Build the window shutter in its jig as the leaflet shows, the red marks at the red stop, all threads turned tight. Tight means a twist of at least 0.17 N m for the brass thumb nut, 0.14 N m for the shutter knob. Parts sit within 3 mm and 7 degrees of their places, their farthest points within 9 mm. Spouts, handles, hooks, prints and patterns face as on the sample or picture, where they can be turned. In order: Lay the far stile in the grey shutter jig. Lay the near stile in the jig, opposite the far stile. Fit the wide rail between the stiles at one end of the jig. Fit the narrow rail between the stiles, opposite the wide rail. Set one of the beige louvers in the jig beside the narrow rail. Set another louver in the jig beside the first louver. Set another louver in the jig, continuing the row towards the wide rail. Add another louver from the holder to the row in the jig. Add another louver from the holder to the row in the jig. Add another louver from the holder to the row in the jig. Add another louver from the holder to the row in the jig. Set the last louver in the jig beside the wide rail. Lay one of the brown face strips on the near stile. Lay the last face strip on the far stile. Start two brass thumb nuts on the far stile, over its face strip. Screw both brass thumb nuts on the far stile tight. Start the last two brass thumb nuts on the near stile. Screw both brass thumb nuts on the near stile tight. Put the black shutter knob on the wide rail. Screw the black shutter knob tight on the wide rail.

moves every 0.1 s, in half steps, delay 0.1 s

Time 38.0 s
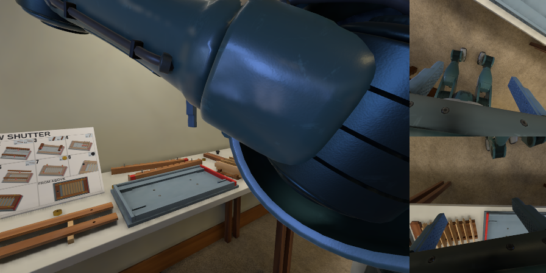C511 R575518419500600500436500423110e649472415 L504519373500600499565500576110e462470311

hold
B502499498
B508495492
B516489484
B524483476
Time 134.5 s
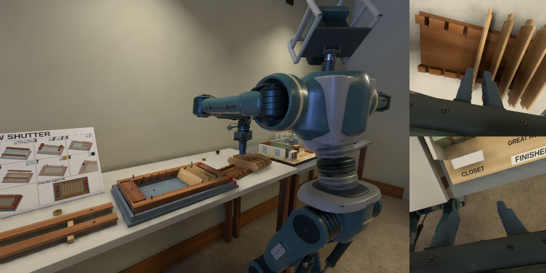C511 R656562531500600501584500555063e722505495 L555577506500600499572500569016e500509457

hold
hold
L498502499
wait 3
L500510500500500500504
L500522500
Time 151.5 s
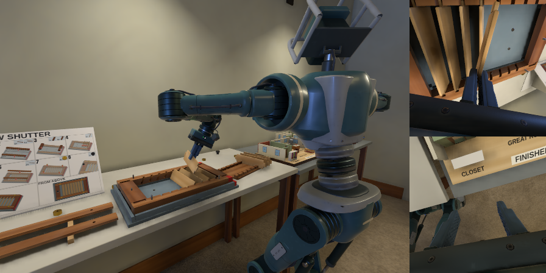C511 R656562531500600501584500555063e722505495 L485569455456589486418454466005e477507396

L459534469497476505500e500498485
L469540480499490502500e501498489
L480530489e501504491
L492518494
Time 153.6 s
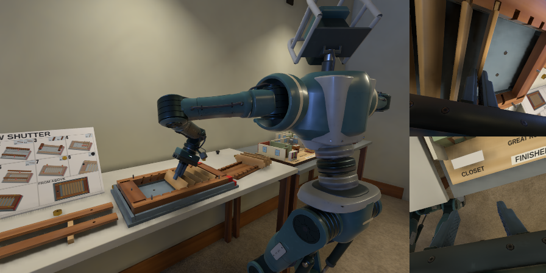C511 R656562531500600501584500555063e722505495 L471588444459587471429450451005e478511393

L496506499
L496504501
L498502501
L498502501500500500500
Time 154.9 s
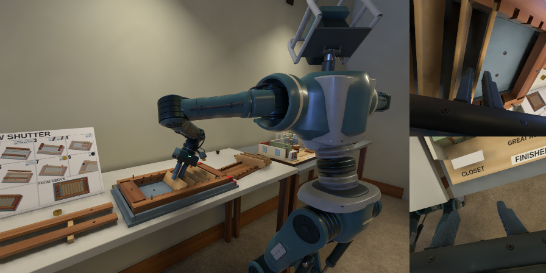C511 R656562531500600501584500555063e722505495 L471587445459586470429450451016e477511393

L528456525502508499500
L543464537503524495500
L554476546504542493500
L563490554503554491500
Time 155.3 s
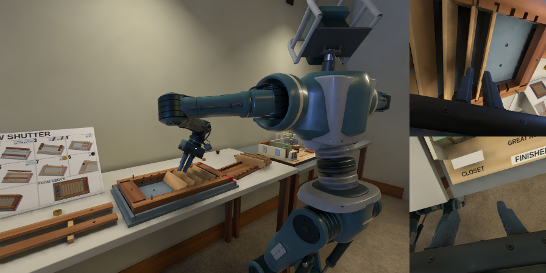C511 R656562531500600501584500555063e722505495 L478580451458588477422452459016e477509395

L568498559503560491500e497494532
L571500560501564489500
L568498559501564489500
L570500558500564487500
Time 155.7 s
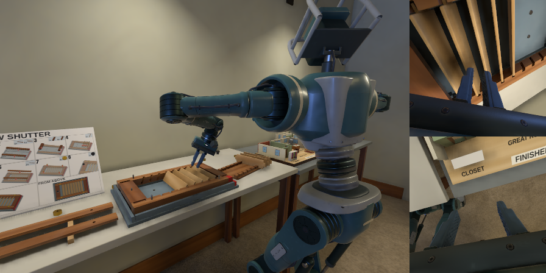C511 R656562531500600501584500555063e722506495 L492579463459591497409459497016e477509402

L571502556498564488500
L571500556496564489500
L573500555496564489500
L573498555495564489500
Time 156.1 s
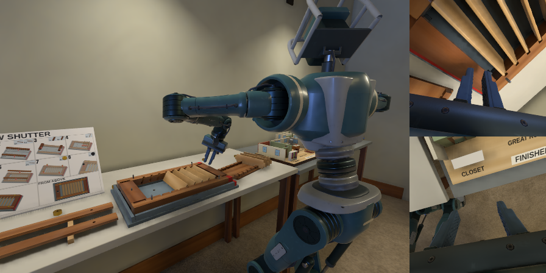C511 R656562531500600501584500555063e722506495 L507579475469594513415467540016e477509410

L573498553495564489500e513494555
L571498554493564492500e513492557
L573500553491564492500e517494562
L575500552491564492500e522494566
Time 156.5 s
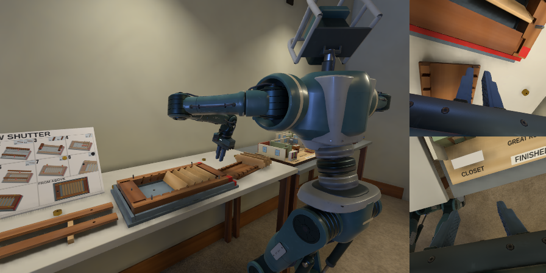C511 R656562531500600501584500555063e722505495 L523579487484597519440475576016e480508422

L572498551490564495500e527494569
L572498549491564497500
L572498549491564497500
L569498548489564499500
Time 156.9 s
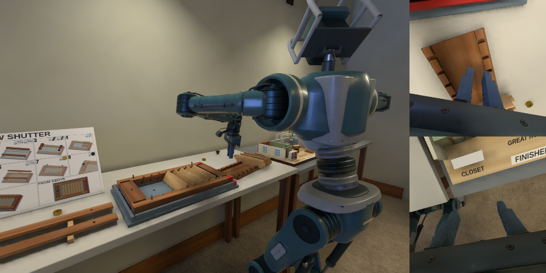C511 R656562531500600501584500555063e722505495 L540578499498599516487484598016e487507440

L571500547489566499500
L569498548490564501500
L569498548490564503500
L565498547490562503500
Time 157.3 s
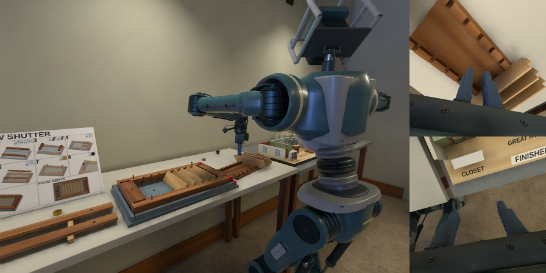C511 R656562531500600501584500555063e722505495 L555578509503600508533492594016e499508455

L562500544491560505500
L552498539493552504500
L543498531495540504500
L529498520497528503500
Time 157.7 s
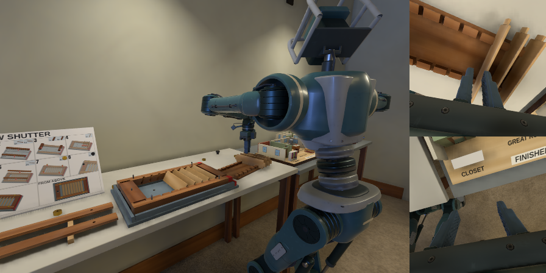C511 R656562531500600501584500555063e722505495 L566578518502600501566499575016e511508466

L519500513499520502500
L509500508
hold
L500500500500500500500
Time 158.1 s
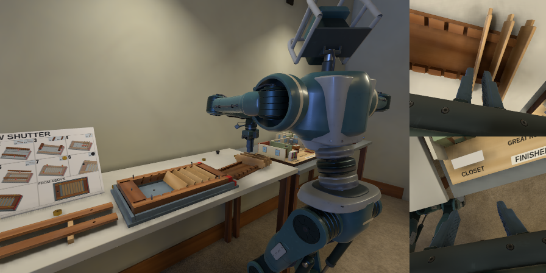C511 R656562531500600501584500555063e722505495 L569578520501600500572500569016e515508468

hold
L498502501500500500504
L498510501
L500520500
L500532500
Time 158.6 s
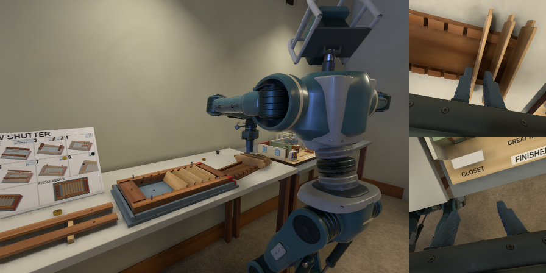C511 R656562531500600501584500555063e722505495 L568579520501600500572500569020e515509468

L500538500
L499538498
L500532500
L500526500
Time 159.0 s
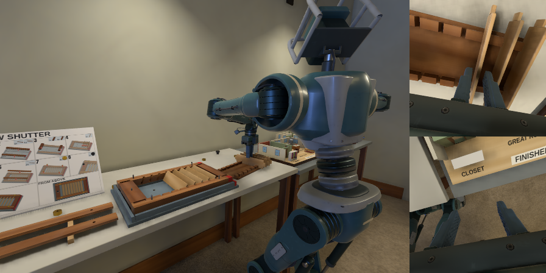C511 R656562531500600501584500555063e722505495 L568587519500600500572500569020e516513468

L500520500
L500512500
hold
hold
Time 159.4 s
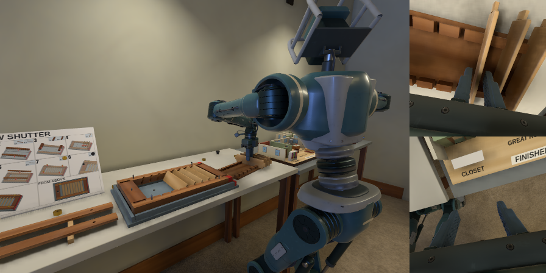C511 R656562531500600501584500555063e722505495 L569590519501600500572500569020e516515468

hold
L500500500500500500480
hold
hold
hold
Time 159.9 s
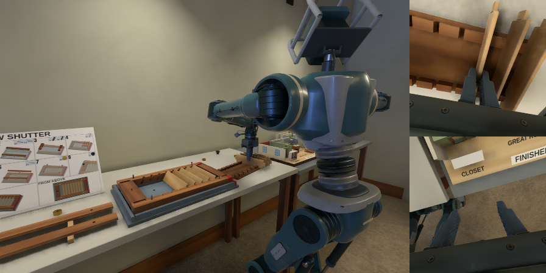C511 R656562531500600501584500555063e722505495 L569590519501600500572500569006e516515468

hold
hold
L500492500
L500478500
L495458497500496500500
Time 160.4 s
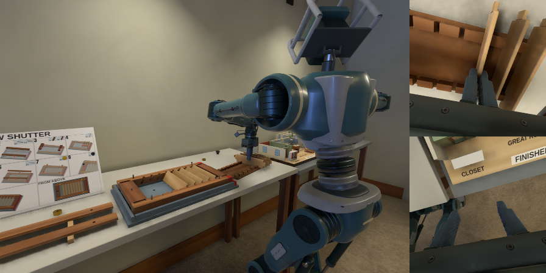C511 R656562531500600501584500555063e722505495 L569589519501600500572500569005e516515468

L491438492502492499500
L478434484503480497500
L458448467505462494500
L440468455506446492500
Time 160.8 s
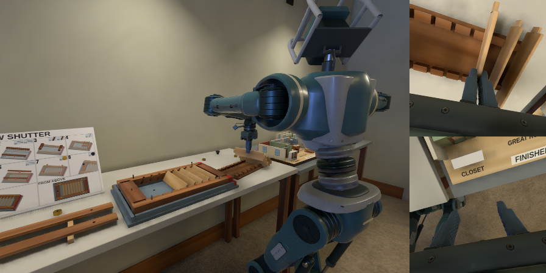C511 R656562531500600501584500555063e722505495 L565577517502600502564498577005e511509466

L432484450508438493500
L428494449509434495500e428488428
L427498447509434495500e435488426
L425498448510432497500
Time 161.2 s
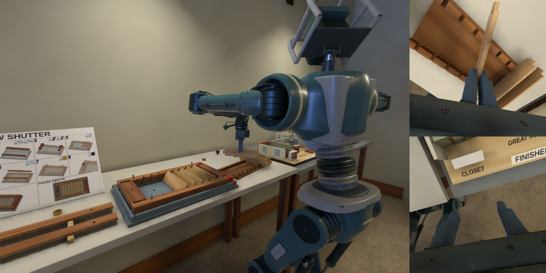C511 R656562531500600501584500555063e722505495 L551574506504599510523490597005e496506453

L427498447510434499500
L425496448510434499500
L425496446511434501500
L422498444511432503500
